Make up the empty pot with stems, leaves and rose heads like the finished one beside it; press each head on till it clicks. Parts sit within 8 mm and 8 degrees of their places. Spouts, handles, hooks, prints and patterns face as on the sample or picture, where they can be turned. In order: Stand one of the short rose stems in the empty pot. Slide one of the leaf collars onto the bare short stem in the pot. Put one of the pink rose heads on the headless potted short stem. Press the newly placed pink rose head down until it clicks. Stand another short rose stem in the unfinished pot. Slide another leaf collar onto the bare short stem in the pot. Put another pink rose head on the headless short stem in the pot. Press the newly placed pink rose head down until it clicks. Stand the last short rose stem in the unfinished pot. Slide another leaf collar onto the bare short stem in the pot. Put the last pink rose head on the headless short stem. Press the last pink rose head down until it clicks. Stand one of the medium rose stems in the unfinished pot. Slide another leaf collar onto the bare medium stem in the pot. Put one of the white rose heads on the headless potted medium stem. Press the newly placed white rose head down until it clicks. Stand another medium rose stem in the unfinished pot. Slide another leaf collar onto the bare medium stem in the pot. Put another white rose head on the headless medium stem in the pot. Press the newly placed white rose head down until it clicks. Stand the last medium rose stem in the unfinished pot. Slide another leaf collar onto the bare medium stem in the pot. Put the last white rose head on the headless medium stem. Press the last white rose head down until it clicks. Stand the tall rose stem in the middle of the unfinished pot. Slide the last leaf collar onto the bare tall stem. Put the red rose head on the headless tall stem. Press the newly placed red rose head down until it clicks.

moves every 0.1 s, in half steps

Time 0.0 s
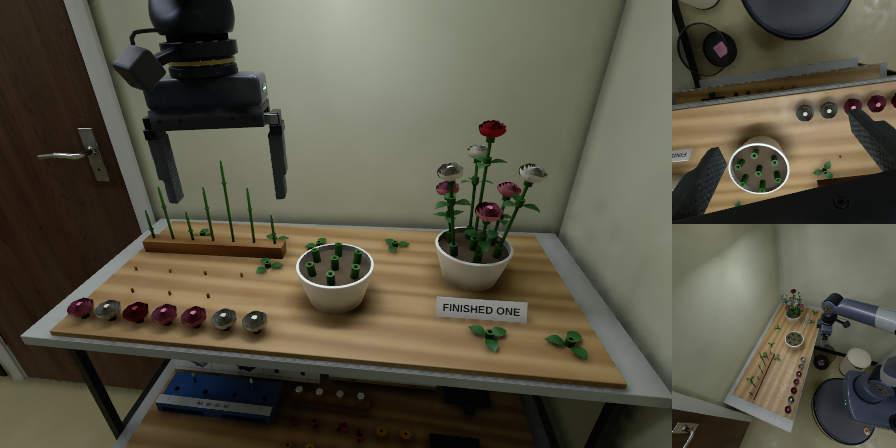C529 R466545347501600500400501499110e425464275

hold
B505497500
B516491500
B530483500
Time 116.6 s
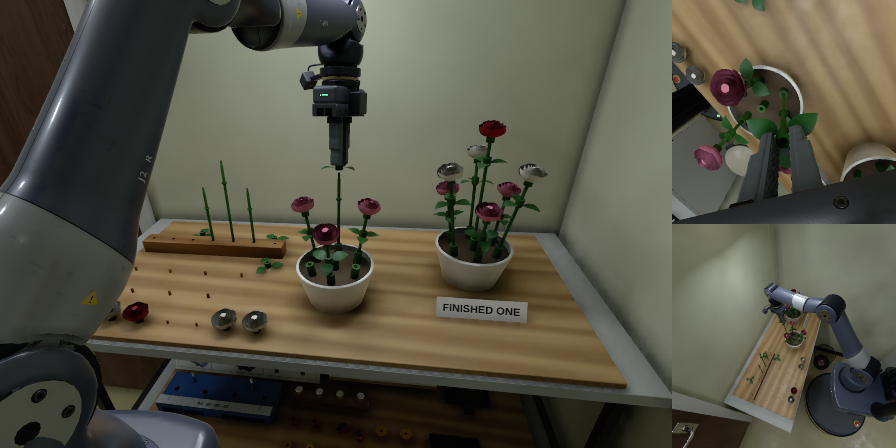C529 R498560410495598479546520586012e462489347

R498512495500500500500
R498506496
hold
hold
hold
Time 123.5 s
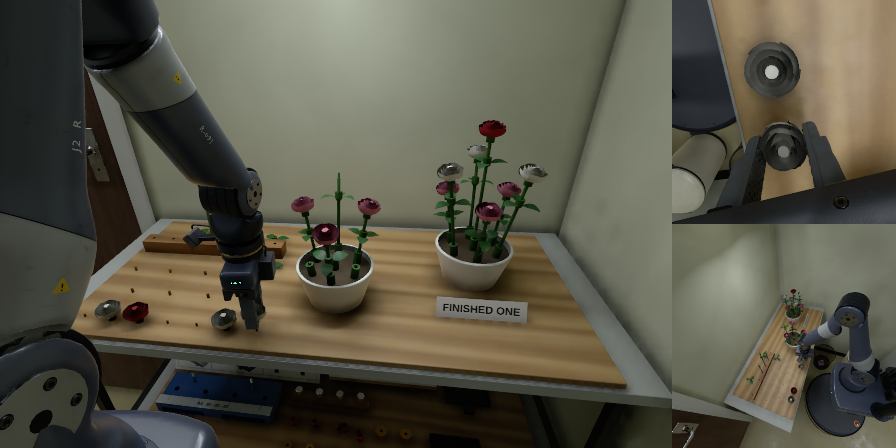C529 R459608368500600500499500600034e448475332

R507406506498494501500
R516396517495488502500
R526400528492482501500
R535406539492480501500
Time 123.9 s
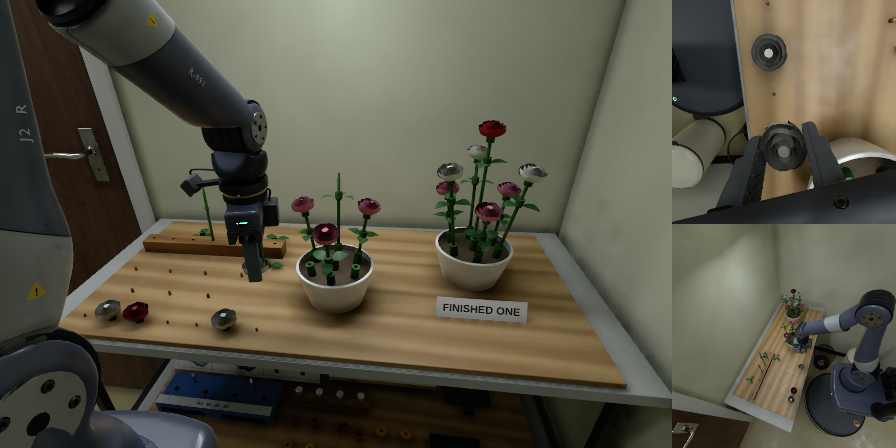C529 R464587373499600496489504599034e444469318

R544412548491478504500
R550418557491478504500
R553426560491478504500
R557432564493478503500
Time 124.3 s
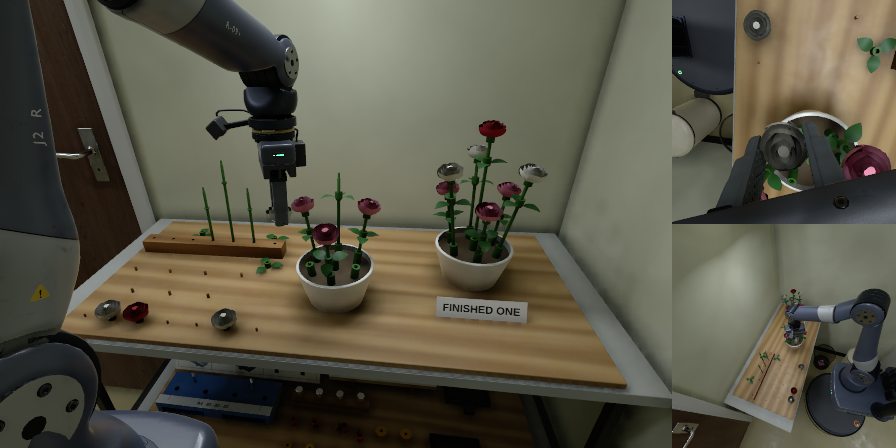C529 R474570385497599489473509596034e446470321

R561436567493478503500
R559440568491480504500
R560442570491480504500
R562446571493478503500
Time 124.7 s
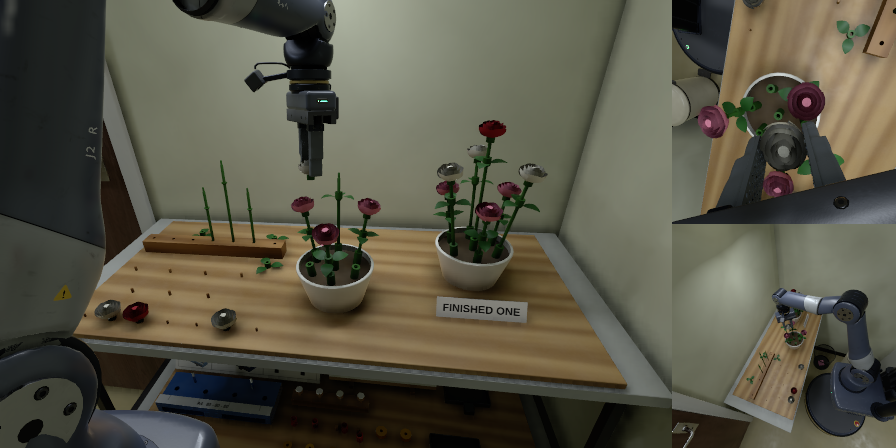C529 R486558398497599484460514591034e453476333

R562450569494480505500
R552462558495486504500
R543476547496492502500
R527496527
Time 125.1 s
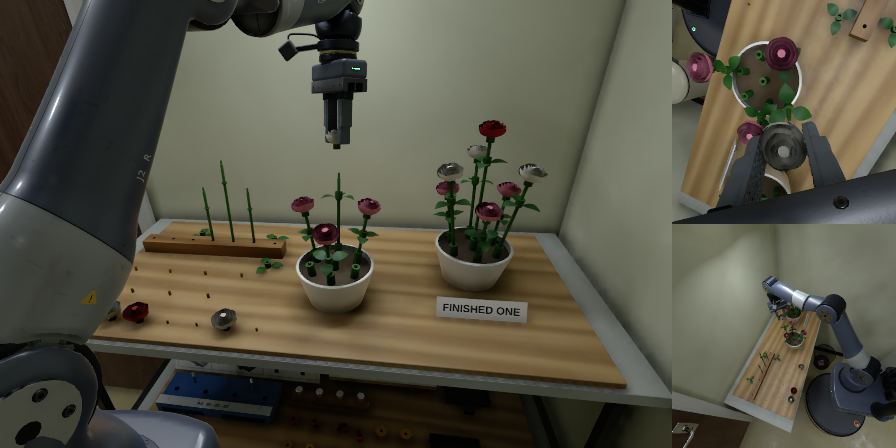C529 R498549412496598479450516585034e462488347

R514512511500498500500
R505510502
R502504499
hold
